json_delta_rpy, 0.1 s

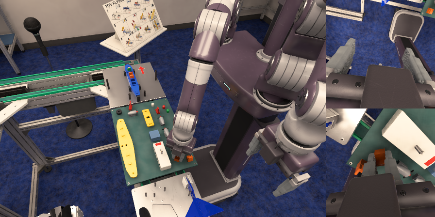R 360 175 964, 1 -1 -100, 75 -66 1, 19. L 252 400 1234, 0 0 -100, 0 -100 0, 94. Base. Camera 563 522 1685, -23 -62 -75, -95 32 3

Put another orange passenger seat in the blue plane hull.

{"right": {"position": {"x": 0.4, "y": -2.5, "z": 12.4}, "rotation": {"roll": 0.0, "pitch": 0.0, "yaw": -1.0}, "grip": 0.10}}
